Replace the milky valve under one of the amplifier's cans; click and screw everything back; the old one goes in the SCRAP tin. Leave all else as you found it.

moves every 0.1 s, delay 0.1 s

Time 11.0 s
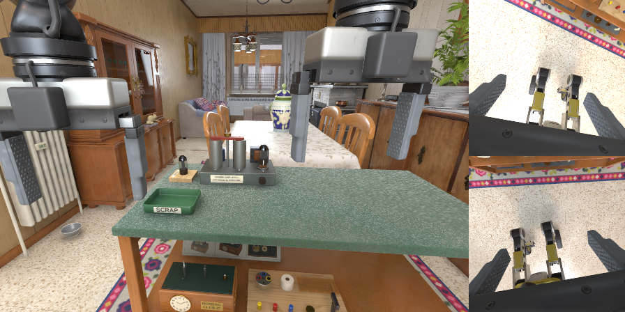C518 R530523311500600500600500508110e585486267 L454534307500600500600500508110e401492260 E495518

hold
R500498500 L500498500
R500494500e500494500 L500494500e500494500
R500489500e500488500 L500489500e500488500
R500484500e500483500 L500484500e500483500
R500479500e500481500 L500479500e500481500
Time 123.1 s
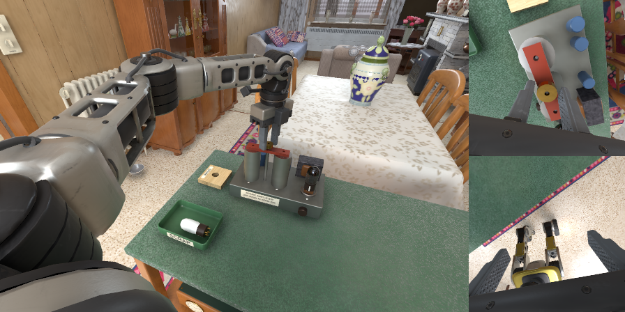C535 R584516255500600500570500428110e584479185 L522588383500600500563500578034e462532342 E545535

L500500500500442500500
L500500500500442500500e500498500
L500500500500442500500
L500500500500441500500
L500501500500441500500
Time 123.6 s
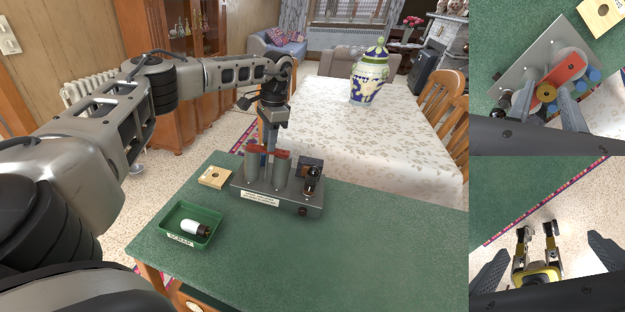C535 R584516255500600500570500428110e585479185 L522588383500600500458500591034e462532342 E545535

L500500500500442500500e501495500
L500500500500442500500
L500499500500442500500
L500500500500442500500
L500500500500441500500
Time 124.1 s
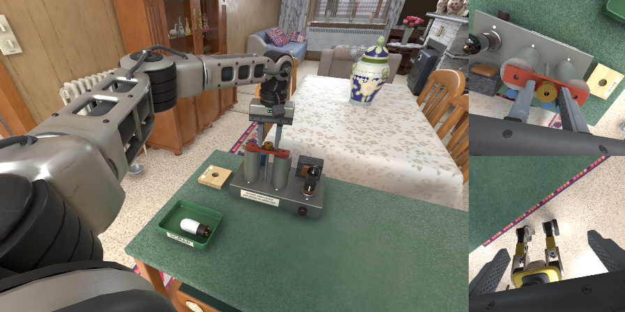C535 R584516255500600500570500428110e585479185 L522588383500600500400500502034e462530342 E545535

L500500500500441500500
L500500500500442500500
L500500500499442501500
L500500500499442500500
L500500500500446500500
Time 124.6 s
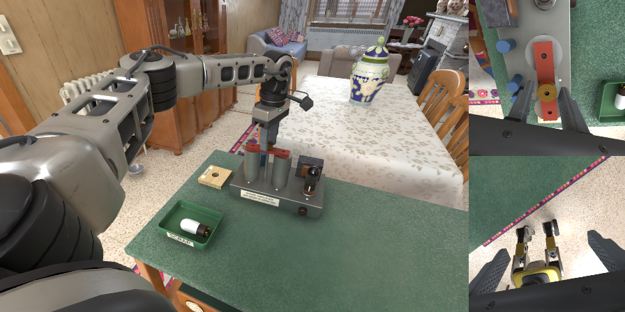C535 R584516255500600500570500428110e585479185 L522588383500600500455500411034e462530342 E545535

L500500500500466500500
hold
hold
L500500500500500500500
hold
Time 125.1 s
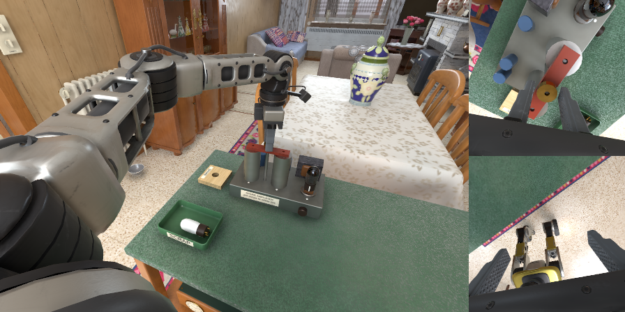C535 R584516255500600500570500428110e585479185 L522588383500600500495500400034e462530342 E545535

hold
L500500500500525500484
L500500500500550500500e501499500
L500501500500558500500
L500500500501558500500
L500500500501558500500
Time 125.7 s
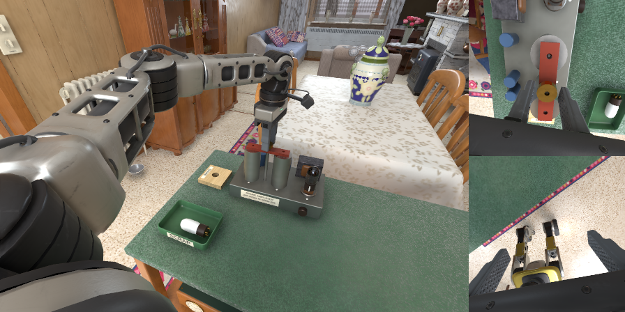C535 R584516255500600500570500428110e585479185 L522588383500600500431500428034e462530342 E545535

L500500500500559500500
L500500500500559500500
L500500500500558500500
L500500500500558500500e499497499
L500500500500559500490
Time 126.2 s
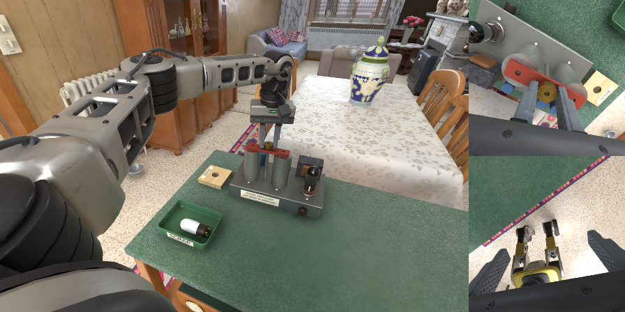C535 R584516255500600500570500428110e585479185 L522588383500600500405500530026e462531342 E545535

L500500500500559500500
L500500500500558500500
L500500500500558499500
L500500500500559499500
L500500500500559500500
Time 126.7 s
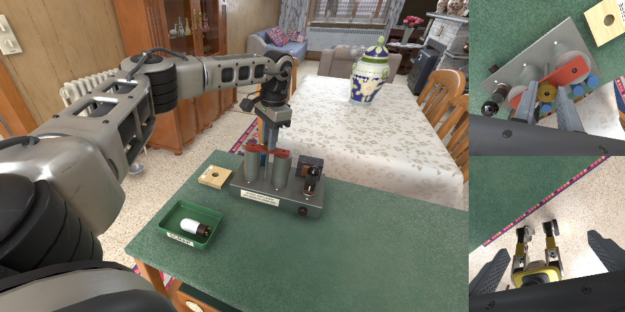C535 R584516255500600500570500428110e584479185 L522588383500600500486500599026e462531342 E545535

L500500500500558500500
L500500500500558500500
L500500500500558500500
L500500500500559500500e501498500
L500500500500559500500
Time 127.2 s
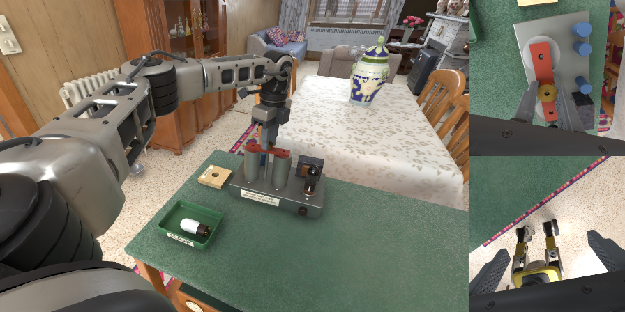C535 R584516255500600500570500428110e584479185 L522588383500600500583500556026e462532342 E545535

L500500500500558500500
L500500500500558500500
L500500500500559500500
L500500500500555500500
L500500500500534500500
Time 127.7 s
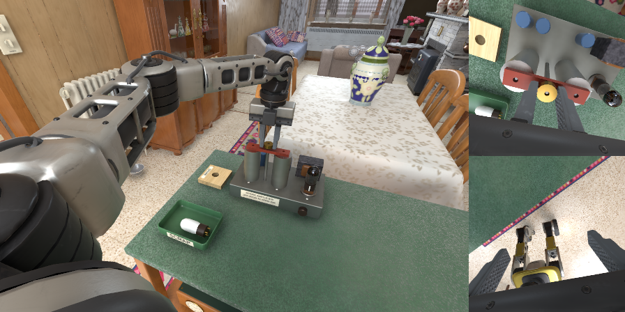C535 R584516255500600500570500428110e584478185 L522588383500600500586500450026e462533342 E545535

hold
hold
hold
L500500500500476500510
L500500500500452500508
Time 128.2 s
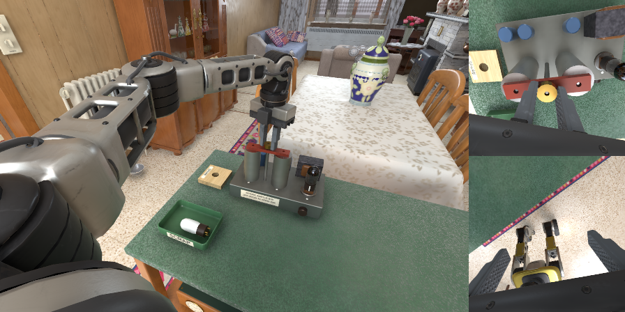C535 R584516255500600500570500428110e585479185 L522588383500600500578500438026e462533342 E545535

L500500500500445500500e499495499
L500501500500444500500
L500500500500444500500
L500500500500444500500
L500500500500444500500
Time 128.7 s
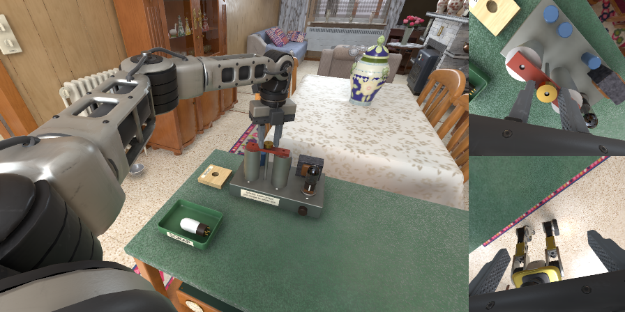C535 R584515255500600500570500428110e584478185 L522588383500600500593500538034e462531342 E545535

L500500500500444500500
L500500500500444500500
L500500500500444500500
L500500500500444500500
L500500500500444500500
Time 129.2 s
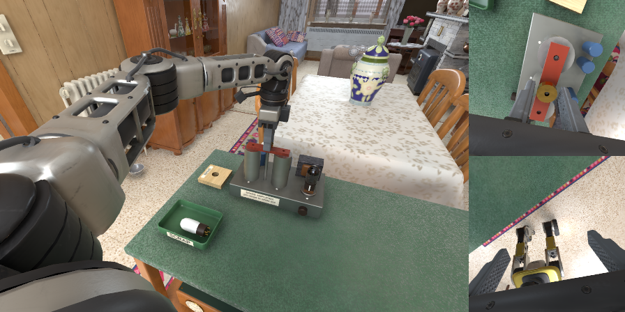C535 R584515255500600500570500428110e584478185 L522588383500600500511500599034e462531342 E545535

L500500500500444500500e500496500
L500500500500444500500
L500500500500444500500
L500500500500444500500
L500500500500443500500
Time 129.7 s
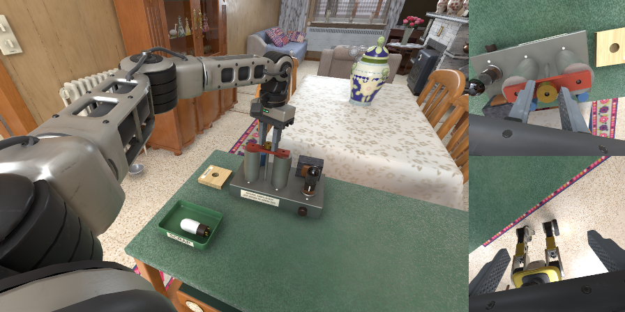C535 R584516255500600500570500428110e585479185 L522588383500600500417500556034e462531342 E545535

L500499500500443500500
L500499500500444500500
L500500500500444501500
L500500501500444501500e502495499
L500500500500444500500
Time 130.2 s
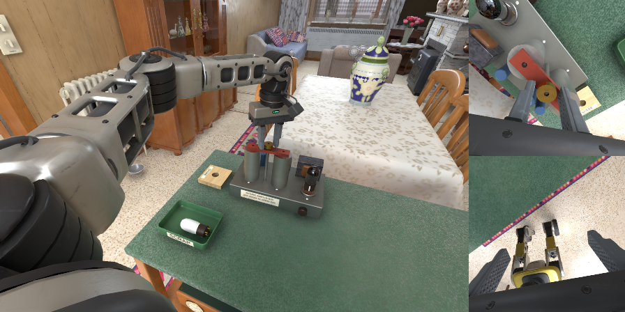C535 R584516255500600500570500428110e585478185 L522588383500600500411500454034e462530342 E545535

L500500499500444500500
L500501500500444500500
L500500500500444500500
L500500500499448500500
L500500500499468500500
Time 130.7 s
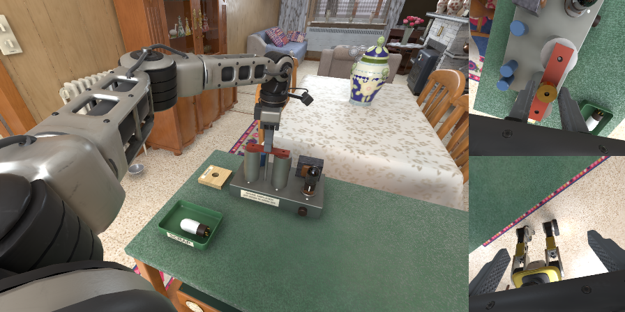C535 R584516255500600500570500428110e585479185 L522588383500600500498500400034e462530342 E545535

L500500500500489500500
hold
hold
L500500500500524500484
L500500500500548500500
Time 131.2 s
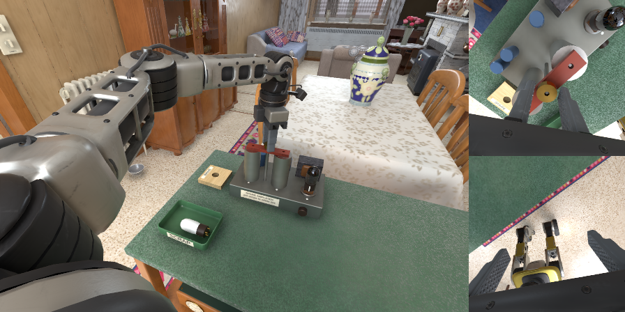C535 R584516255500600500570500428110e585479185 L522588383500600500512500401034e462530342 E545535

L500500500500556500500
L500500500500556500500
L500501500500556500500
L500501500500557500500e501498500
L500501500500557500500
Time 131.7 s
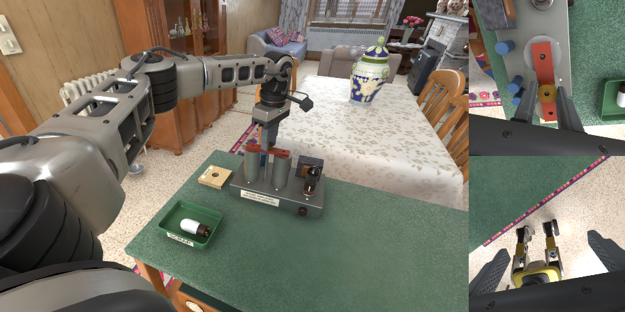C535 R584516255500600500570500428110e585479185 L522588383500600500419500441026e463530342 E545535

L500501500500556500500
L500501500500556500500
L500501500500556500500
L500501500500556500500
L500501500500556499500
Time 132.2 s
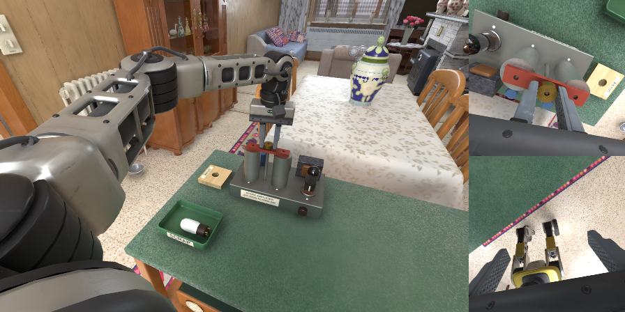C535 R584516255500600500570500428110e585479185 L522588383500600500410500544026e462531342 E545535

L500501500500556499500
L500501500500557500500
L500501500500557500500
L500501500500556500500e500499500
L500501500500556500500
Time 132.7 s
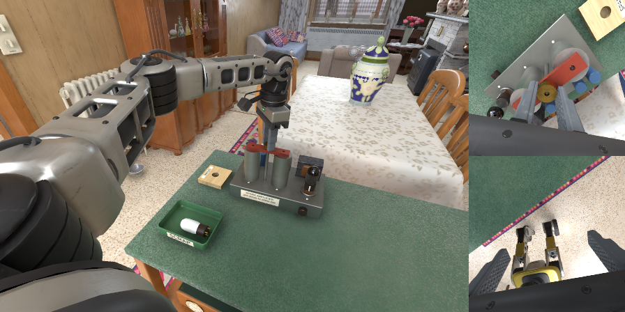C535 R584516255500600500570500428110e585478185 L522588383500600500496500600026e462532342 E545535

L500501500500556500500
L500501500500556500500
L500501500500556500500
L500501500500556500500
L500501500500556500500
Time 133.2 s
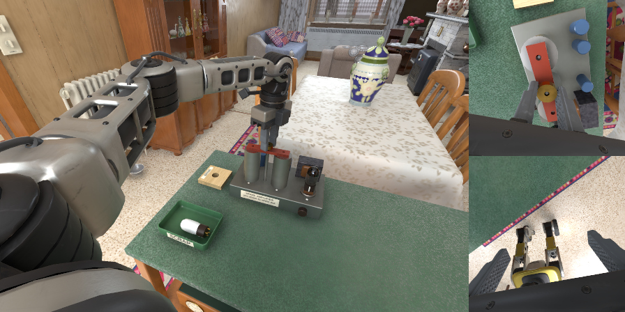C535 R584516255500600500570500428110e585479185 L522589383500600500586500551026e462533342 E545535

L500501500500557500500
L500501500500557500500e501498500
L500501500500556500500
L500501500500552500500
L500501500500532500500
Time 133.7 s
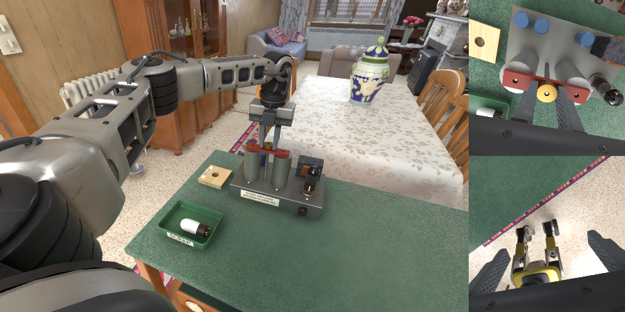C535 R584516255500600500570500428110e585479185 L522588383500600500586500449026e462532342 E545535

L500501500500511500500
hold
hold
L500501500500475500510
L500501500500450500508
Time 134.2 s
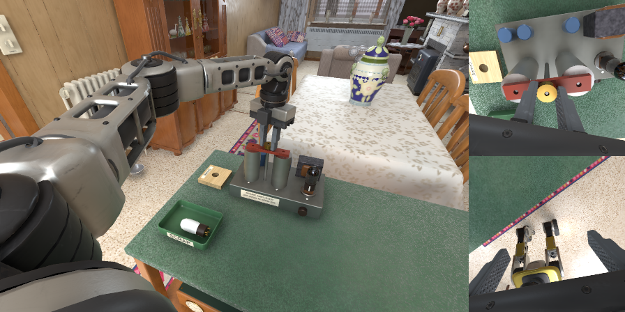C535 R584516255500600500570500428110e585479185 L522588383500600500578500437026e462532342 E545535

L500501500500441500500
L500499500500441500500
L500499500500442500500e499495499
L500500500500442500500
L501499500500442500500
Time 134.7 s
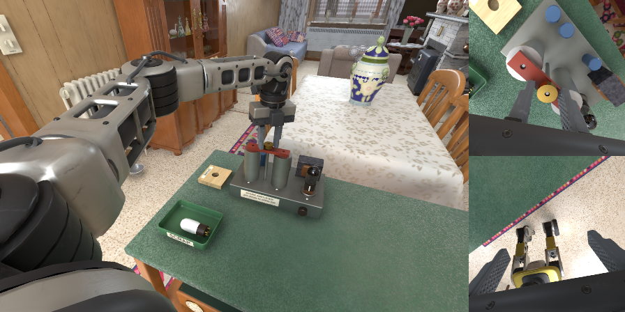C535 R584516255500600500570500428110e584478185 L522588383500600500591500541034e462531342 E545535

L500500500500441500500
L500500500500441500500
L500500500500442500500
L500500500500442500500
L500500500500442500500
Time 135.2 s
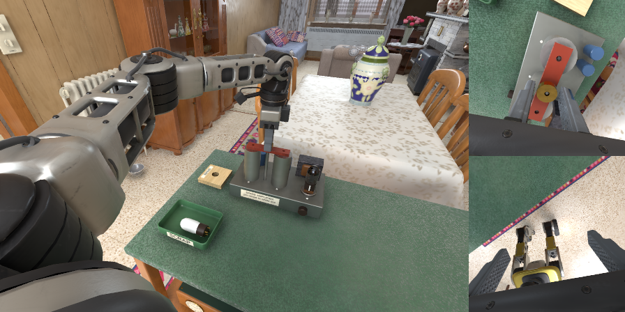C535 R584515255500600500570500428110e584478185 L522588383500600500502500600034e462531342 E545535

L500500500500442500500
L499500500500441500500
L499500500500441500500e499496500
L500500500500442500500
L501500500500442500500
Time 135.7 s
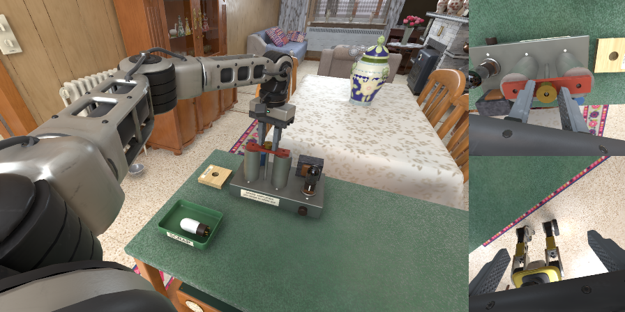C535 R584516255500600500570500428110e585478185 L522589383500600500411500545034e462531342 E545535

L500501500500442500500
L500500501500441500500
L500500500500441500500
L500500500499442500500
L500500500499442500500e502497500
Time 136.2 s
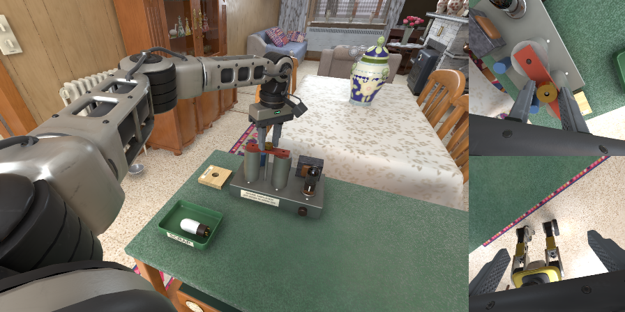C535 R584516255500600500570500428110e585479185 L522589383500600500420500440034e462531342 E545535

L500500500500442500500
L500499500500446500500
L500500500500466501500
L500500500
L500500500500499500500
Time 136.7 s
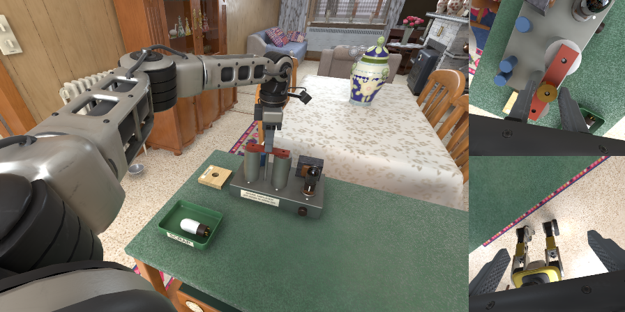C535 R584516255500600500570500428110e585479185 L522589383500600500494500400034e463530342 E545535

hold
L500500499500500500480
hold
L500500500
hold
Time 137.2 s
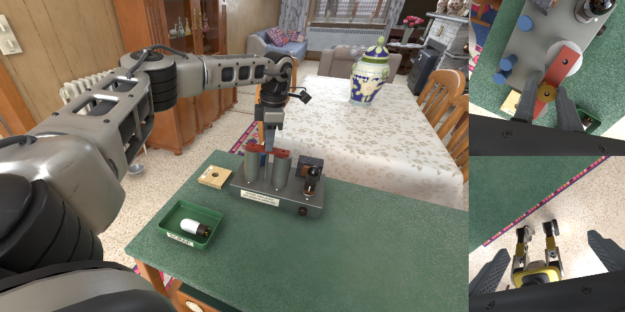C535 R584516255500600500570500428110e585479185 L522589383500600500494500400026e462530342 E545535

L500500500499504500500
L500500500499523500500
L500500500499544500500
L500500500499553500500
L500500500500554500500
